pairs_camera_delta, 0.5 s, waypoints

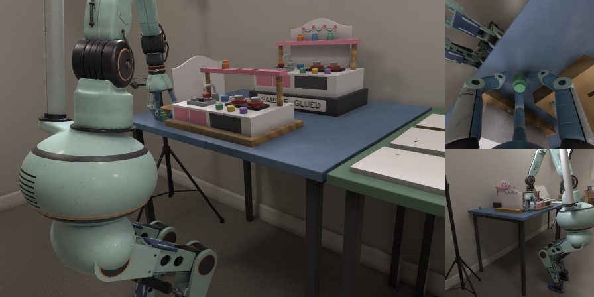R -219 -123 1251, 7 94 33, 55 -31 77, 37, tips 0 -26 146, 23 13 146, -23 13 146. Base. Camera 1060, -7 -94 -32

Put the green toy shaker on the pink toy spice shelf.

position x=+0 y=+0 z=+0 grip=-14 thumb thumb_x=+0 thumb_y=+8 thumb_z=+0 index index_x=-7 index_y=-4 index_z=+0 middle middle_x=+5 middle_y=-3 middle_z=+0 | base forward=+0 left=+0 turn_left=+0.0
